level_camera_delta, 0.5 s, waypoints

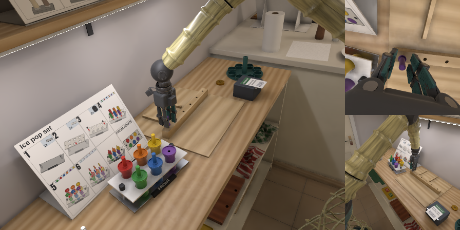R -78 666 913, 0 100 0, 65 0 76, 35. Base. Camera 1616, -5 58 82, 100 8 0

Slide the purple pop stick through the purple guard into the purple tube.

R500499500500500500465 B500500500
